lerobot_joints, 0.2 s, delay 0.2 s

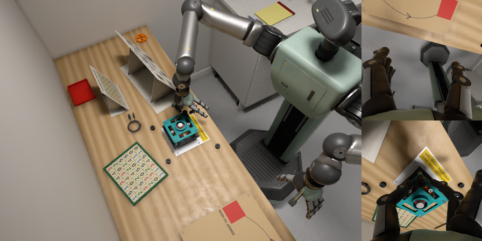R joints 120 56 -121 113 -78 15 13, 472 -314 126, -3 4 -100, -66 75 5, 38, tips 0 -29 145, 23 103 128, 0 26 147, -23 103 128. L joints 151 47 -132 120 -78 36 -118, 440 281 277, 0 0 -100, 0 -100 0, 126, tips 0 76 145, 23 -74 147, 0 -74 147, -23 -74 147. Torso joints 698. Base. Camera 888 263 1222, -29 -43 -86, -80 61 -4
{"right_j1.pos": 119.7, "right_j2.pos": 56.3, "right_j3.pos": -121.2, "right_j4.pos": 113.3, "right_j5.pos": -77.5, "right_j6.pos": 14.9, "right_j7.pos": 12.9, "right_grip.pos": 30, "right_thumb_x.pos": 0.0, "right_thumb_y.pos": -28.9, "right_thumb_z.pos": 145.1, "right_index_x.pos": 23.0, "right_index_y.pos": 103.1, "right_index_z.pos": 128.5, "right_middle_x.pos": 0.0, "right_middle_y.pos": 26.4, "right_middle_z.pos": 146.8, "right_ring_x.pos": -23.0, "right_ring_y.pos": 103.1, "right_ring_z.pos": 128.5, "left_j1.pos": 150.6, "left_j2.pos": 47.2, "left_j3.pos": -131.9, "left_j4.pos": 119.9, "left_j5.pos": -77.8, "left_j6.pos": 35.9, "left_j7.pos": -118.1, "left_grip.pos": 100, "left_thumb_x.pos": 0.0, "left_thumb_y.pos": 75.7, "left_thumb_z.pos": 144.9, "left_index_x.pos": 23.0, "left_index_y.pos": -74.1, "left_index_z.pos": 146.5, "left_middle_x.pos": 0.0, "left_middle_y.pos": -74.1, "left_middle_z.pos": 146.5, "left_ring_x.pos": -23.0, "left_ring_y.pos": -74.1, "left_ring_z.pos": 146.5, "t1.pos": 697.9, "forward.pos": 0.0, "left.pos": 0.0, "turn_left.pos": 0.0}

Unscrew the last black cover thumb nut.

{"right_j1.pos": 120.2, "right_j2.pos": 58.5, "right_j3.pos": -121.0, "right_j4.pos": 115.4, "right_j5.pos": -76.1, "right_j6.pos": 12.7, "right_j7.pos": 67.3, "right_grip.pos": 29, "right_thumb_x.pos": 0.0, "right_thumb_y.pos": -28.1, "right_thumb_z.pos": 145.1, "right_index_x.pos": 23.0, "right_index_y.pos": 103.4, "right_index_z.pos": 128.3, "right_middle_x.pos": 0.0, "right_middle_y.pos": 27.0, "right_middle_z.pos": 146.1, "right_ring_x.pos": -23.0, "right_ring_y.pos": 103.4, "right_ring_z.pos": 128.3, "left_j1.pos": 150.6, "left_j2.pos": 47.1, "left_j3.pos": -131.8, "left_j4.pos": 119.9, "left_j5.pos": -77.8, "left_j6.pos": 36.0, "left_j7.pos": -118.1, "left_grip.pos": 100, "left_thumb_x.pos": 0.0, "left_thumb_y.pos": 75.8, "left_thumb_z.pos": 144.9, "left_index_x.pos": 23.0, "left_index_y.pos": -74.1, "left_index_z.pos": 146.5, "left_middle_x.pos": 0.0, "left_middle_y.pos": -74.1, "left_middle_z.pos": 146.5, "left_ring_x.pos": -23.0, "left_ring_y.pos": -74.1, "left_ring_z.pos": 146.5, "t1.pos": 697.5, "forward.pos": 0.0, "left.pos": 0.0, "turn_left.pos": 0.0}
